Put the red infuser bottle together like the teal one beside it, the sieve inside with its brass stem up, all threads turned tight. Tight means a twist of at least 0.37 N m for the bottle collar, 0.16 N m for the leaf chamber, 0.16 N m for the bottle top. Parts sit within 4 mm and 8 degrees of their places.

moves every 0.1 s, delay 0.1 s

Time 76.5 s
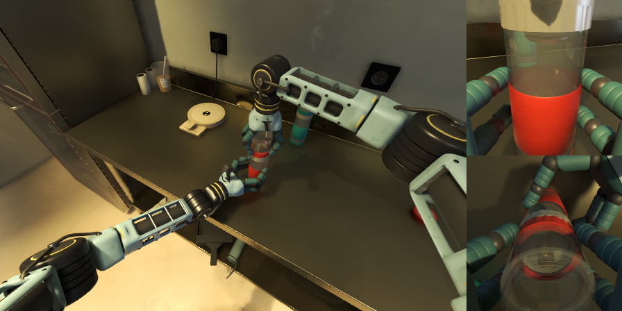C546 R522606360500600500400500500042t519473630i519531631m481532631r481472631e576556306 L521629359579499561561500421050t518534631i519467631m481467631r481534630e427601275

R499495499500500500500t500489500i500510500m500509500r500490500 Li503544480m503545479r503456480
R499487499t500479500i500519500m500518500r500481500 Li503544480m503544479r503456480
R500472499500496500500t500484500i500512500m500512500r500482499 Li503544480m503544479r503456480
R500454499500489500500t499492500i500506500m500505500r500491500 Li503544480m503544479r503456480
R508442496500480500500 Li503544480m503544479r503456480
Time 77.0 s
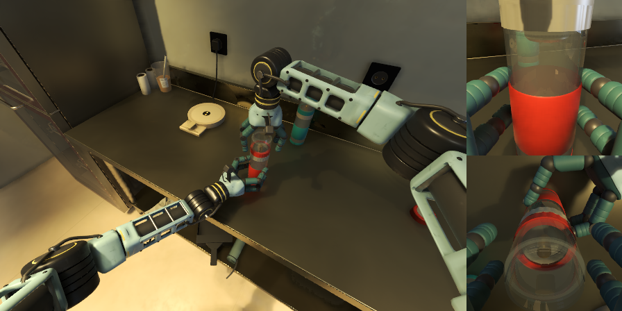C546 R522601360500600500400500498078t519453631i519547631m481548631r481453631e576554306 L521629360578500563563500422050t518534631i519467631m481467631r481534630e427602274

R522438492500472500500 Li503544480m503544479r503456480
R541450487500467500500r500501500 Li503544480m503544479r503456480
R558468483500464500500e545486483 Li503544480m503544479r503456480
R569487480499463499500e555493475 Li503544480m503544479r503456480
R574502478499462499500e558500469 Lt500472493i503544480m502544479r502456480
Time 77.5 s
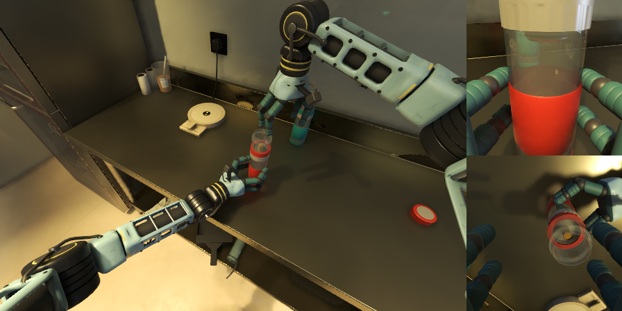C546 R536580356500600501410500457078t518453631i519547631m481547631r481453631e585545303 L521629360578499563563500422050t518534631i519467631m481467631r481534630e428602274

R575512478499462499500 Li503544480m502544479r502456480
R574518478499463499500 Li502544480m502545479r502456480
R573522478499463499500 Li502544480m502544479r502456480
R572525478499463499500 Li502544480m502544479r502456480
R571527478499463499500 Li502544480m502544479r502456480
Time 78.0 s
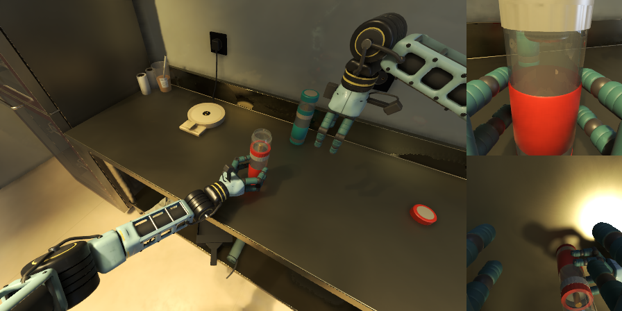C546 R567586348500600501445501416078t518453631i519547631m481547631r481453631e608548288 L520629360578500563563500422050t518534631i519467631m481467631r481534630e427602274

R570529478499463499500 Li502544480m502545479r502456480
R569531479500463499500 Li502544480m502545479r502456480
R569532479500462500500 Li502544480m502545479r502456480
R568532479500462500500 Li502544480m502544479r502456480
R567533479500462499500 Li502544480m502544479r502456480
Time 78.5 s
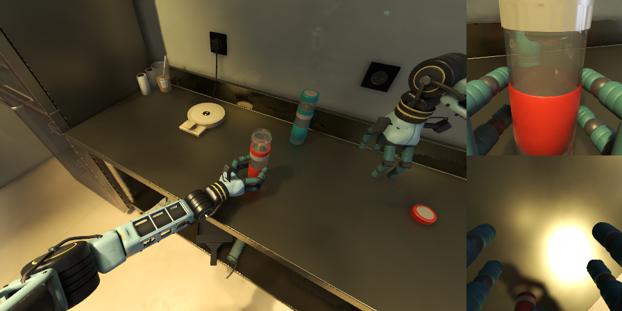C546 R593597340500600500491500400078t518453631i519547631m481547631r481453631e622553269 L520629360578500563563500422050t518534631i519467631m481467631r481534630e427602274

R566535480500463499500 Li502544479m502545478r502456480
R565537480500463499500 Li502544479m502545478r502456480
R565538481500463499500 Li502544479m502544478r502456480
R564540480501463499500 Li502544480m502544479r502456480
R561541481501465499500 Li502544480m502544479r502456480
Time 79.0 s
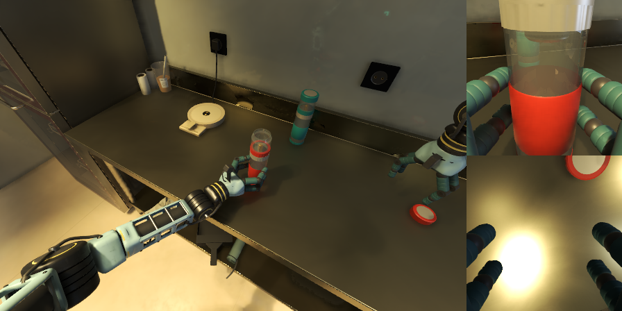C546 R625614331499600499549500413078t518453631i519547631m481547631r481453631e627554256 L520629360578500563563500422050t518534631i519467631m481467631r481534630e427602274

R557542483501470499500 Li502544480m502544479r502456480
R546538486501478499500 Li502544480m502544479r502456480
R532532490 Li502544480m502544479r502456480
R517522494 Li502544480m502544479r502456480
R507511497500498499500 Li502544480m502544479r502456480
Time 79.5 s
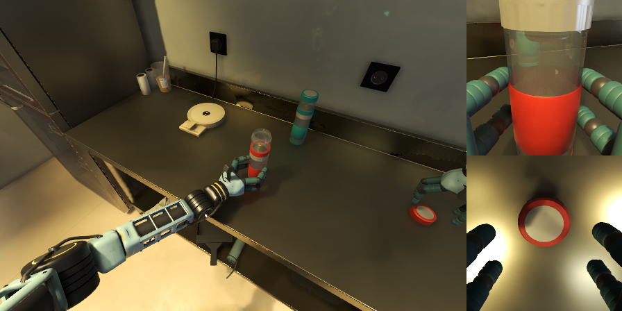C546 R645631325499600500575500434078t518453631i519547631m481547631r481453631e627555253 L520629360577500563563500423050t518534631i519467631m481467631r481534630e427602274

Li502544480m502544479r502456480
Li502544480m502544479r502456480
Li502544480m502544479r502456480
Li502544480m502544479r502456480
Li502544480m502544479r502456480
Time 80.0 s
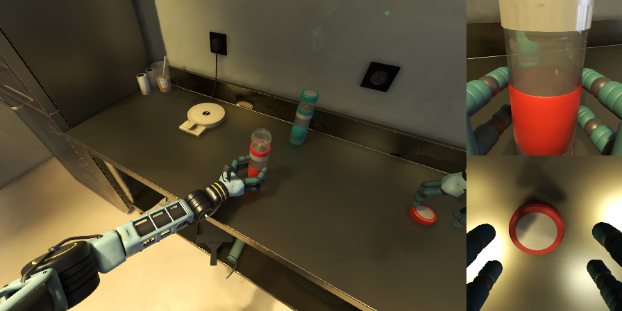C546 R646633325500600500576500435078t518453631i519547631m481547631r481453631e627556254 L520629360577500563563500423050t518534631i519467631m481467631r481534630e427602274

Li502544480m502544479r502456480
R498499500 Li502544479m502544478r502456480
Li502544479m502544478r502456480
Li502544479m502544478r502456480
Li502544480m502544479r502456480
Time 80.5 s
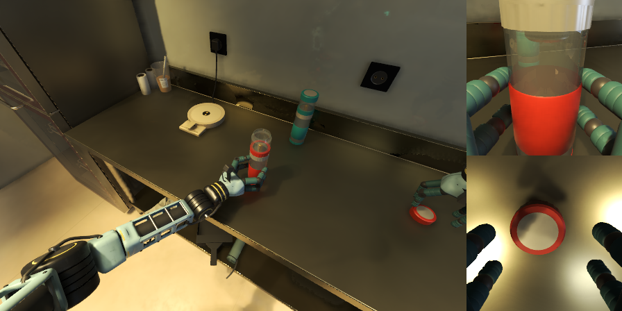C546 R646633325500600500576500435078t518453631i519547631m481547631r481453631e627556254 L520629360577500563563500423050t518534631i519467631m481468631r481534630e427602274

Li502544480m502544479r502456480
Li502544480m502544479r502456480
Li502544479m502544478r502456480
Rt500506500i500495500m500496500r500505500 Li502544479m502544478r502456480
R498503501 Li502544479m502544478r502456480
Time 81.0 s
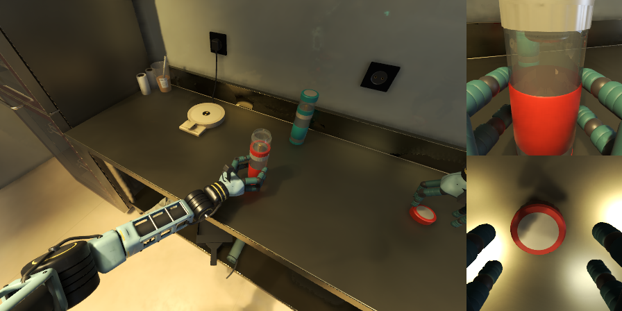C546 R646633325500600500576500435078t518453631i519547631m481547631r481453631e627556254 L520629360578500563563500422050t518534631i519468631m481468631r481534630e427602274

R498508502t500506500i500495500m500496500r500505500 Li502544479m502544479r502456480
R497516504t500506500i500495500m500496500r500505500 Li502544479m502544479r502456480
R497522505t500506500i500495500m500496500r500505500 Li502544479m502544479r502456480
R498522503t500505500i500495500m500496500r500505500 Li502544479m502544478r502456480
R499518501t500505500i500495500m500496500r500505500 Li502544479m502544478r502456480
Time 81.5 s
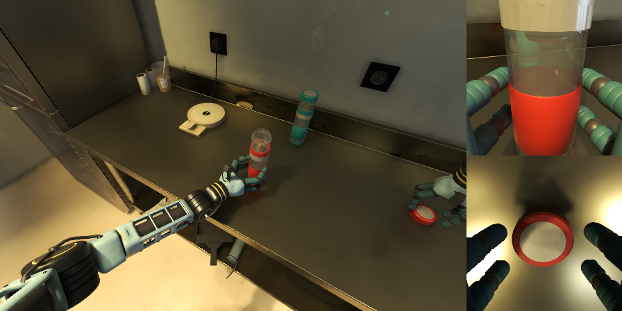C546 R645638327500600500576500435060t518463631i519540631m481541631r481461631e626557257 L520629360577500563563500423050t518534631i519468631m481468631r481534630e427602274

R500510499t500505500i500495500m500495500r500505500 Li502544479m502544479r502456480
R499504499t500505500i500495500m500495500r500505500 Li502544479m502544479r502456480
Rt500505500i500495500m500495500r500505500 Li502544479m502544479r502456480
Rt500505500i500495500m500495500r500505500 Li502544479m502544479r502456480
Rt500505500i500495500m500495500r500505500 Li502544479m502544479r502456480
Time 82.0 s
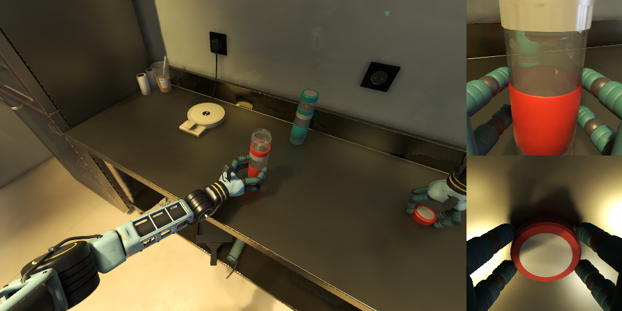C546 R645642327500600500576500435047t518470631i519533631m481535631r481468631e626559259 L520629360577500563563500423050t518534631i519468631m481468631r481534630e427602274

Rt500499500i500500499m500495500r500505500 Li502544479m502544479r502456480
Rt500505499i500492499m500492499r500507499 Li502544479m502544479r502456480
Rt500517495i500474493m500475493r500524493 Li502544479m502544479r502456480
Rt500527490i500459484m500460484r500539483 Li502544479m502544479r502456480
Rt500529488i500456479m500456479r500543478 Li502544479m502544478r502456480
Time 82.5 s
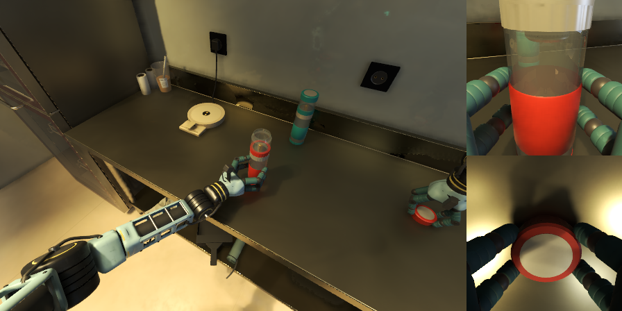C546 R645642327500600500576500435041t518473630i519530631m481532631r481471631e626559258 L520629360577500563563500423050t518534631i519468631m481468631r481534630e427602274

R499494500m500456479 Li502544479m502544478r502456480
R499485500r500542479 Li502544479m502544478r502456480
R492470501500494500500 Li502544479m502544478r502456480
R480455504500482500500t499526490 Li502544479m502544478r502456480
R465445508500470500500 Li502544479m502544478r502456480
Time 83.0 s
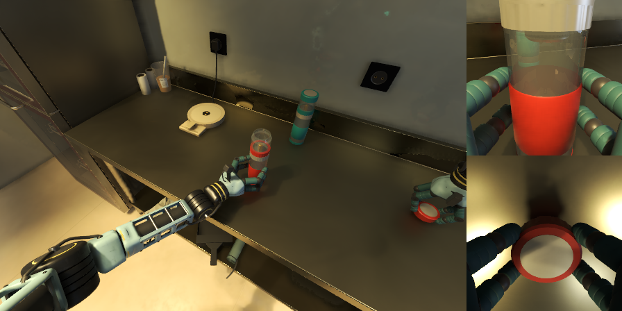C546 R644636327500600500578500438038t519475629i519529631m481532631r481472631e626558257 L520629360578500563563500422050t518534631i519468631m481468630r481534630e427602274

R451444512500461500500 Li502544479m501544478r502456480
R441447515500457500500 Li501544479m501544478r501456480
R434453517500455500500 Li501544479m501544478r501456480
R429458519499454500500 Li501544479m501544478r501456480
R426462519499454500500e492497530 Li501544479m501544478r501456480
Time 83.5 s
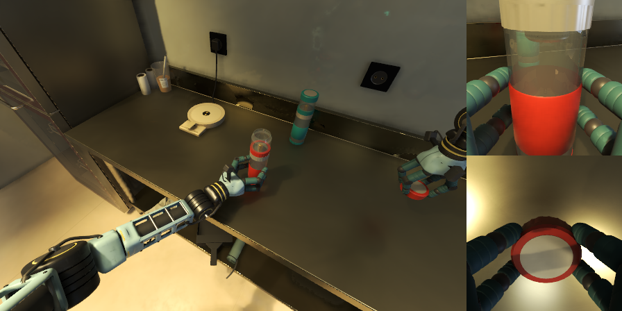C546 R622615333501600501599499490038t520475629i519529631m481532631r481472631e627555256 L520629360577499563563500423050t518534631i519468631m481468630r481534630e427602274

R424464520499454501500e488495535 Li501544479m501544479r501456481e501496501
R424467519499455501500 Li501544479m501544479r501456481e501500501
R424469519500455501500 Li501544479m501544478r501456480
R423471519500455500500 Li501544479m501544478r501456480
R423473520500455500500e470492546 Li501544479m501544478r501456480
